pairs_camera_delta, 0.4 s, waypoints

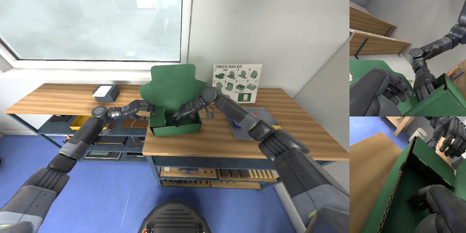R 56 34 656, -2 63 78, -100 -2 0, 89, tips 8 -4 124, 21 98 126, 4 102 125, -13 99 122, -27 97 106. L -124 -7 593, 79 26 56, -58 60 55, 36, tips 15 -21 125, 21 -72 125, 4 -73 125, -12 -73 121, -28 -75 110. Base. Head 0 42. Camera 520, 0 -68 -73

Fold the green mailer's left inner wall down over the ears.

R: position x=+3 y=+13 z=+9 rotation rx=-1.0 ry=+0.2 rz=+0.1 grip=-14 thumb thumb_x=+7 thumb_y=+10 thumb_z=+2 index index_x=+0 index_y=-6 index_z=+1 middle middle_x=+0 middle_y=-3 middle_z=+1 ring ring_x=+0 ring_y=-1 ring_z=+0 little little_x=-1 little_y=+2 little_z=-2 | L: position x=+7 y=-1 z=+1 rotation rx=+0.1 ry=-1.8 rz=+1.4 grip=-1 thumb thumb_x=+0 thumb_y=+0 thumb_z=+0 index index_x=+0 index_y=+1 index_z=+0 middle middle_x=-1 middle_y=+0 middle_z=+0 ring ring_x=+0 ring_y=+0 ring_z=+0 little little_x=+0 little_y=+0 little_z=+0 | base forward=+0 left=+0 turn_left=+0.0
